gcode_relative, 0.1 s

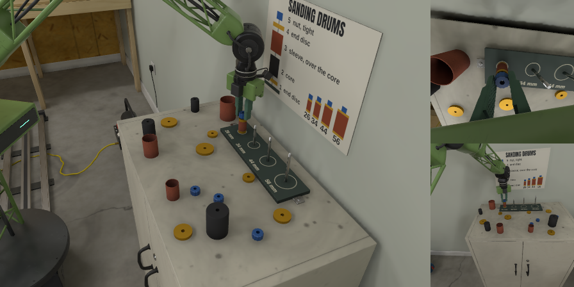R 973 167 66, 0 0 -100, 82 -57 0, 25. Base. Camera 1069 -783 656, -15 79 -59, 98 20 1

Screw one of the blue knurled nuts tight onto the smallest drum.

G91 G1 X0.0 Y0.0 Z0.0 A0.0 B0.0 C-1.5 S0.0
